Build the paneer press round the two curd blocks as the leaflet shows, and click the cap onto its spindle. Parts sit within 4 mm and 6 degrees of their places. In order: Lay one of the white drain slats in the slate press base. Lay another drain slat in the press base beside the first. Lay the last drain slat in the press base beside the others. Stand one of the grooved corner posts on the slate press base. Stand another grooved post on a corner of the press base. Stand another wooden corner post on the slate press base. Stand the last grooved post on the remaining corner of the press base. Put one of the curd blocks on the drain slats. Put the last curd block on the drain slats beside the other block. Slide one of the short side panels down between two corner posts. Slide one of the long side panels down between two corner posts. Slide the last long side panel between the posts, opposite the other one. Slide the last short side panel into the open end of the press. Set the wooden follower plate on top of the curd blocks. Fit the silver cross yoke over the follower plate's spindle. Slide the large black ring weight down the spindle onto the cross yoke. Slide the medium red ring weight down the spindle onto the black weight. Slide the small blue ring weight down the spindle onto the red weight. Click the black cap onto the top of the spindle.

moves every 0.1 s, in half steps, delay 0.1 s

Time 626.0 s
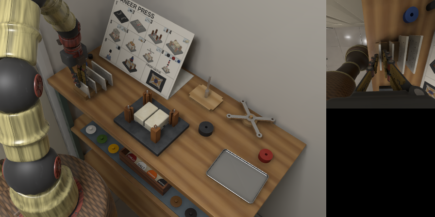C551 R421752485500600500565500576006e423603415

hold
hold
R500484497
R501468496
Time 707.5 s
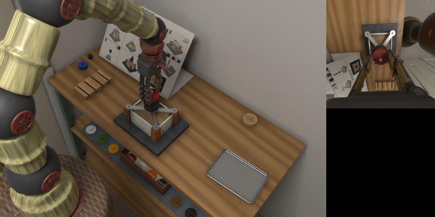C551 R495725446500600499435499424046e450586381

R500514497
R500504497
hold
hold
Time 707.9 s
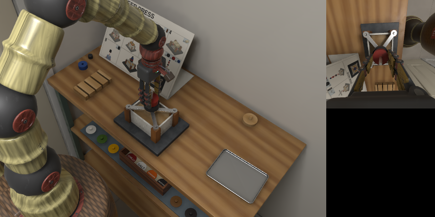C551 R495729445500600500435500424046e451587382

hold
R500500497500500500514
hold
hold
hold
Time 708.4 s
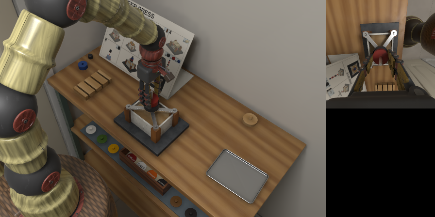C551 R495729445500600499435500424046e451587383

hold
hold
R501496496
hold
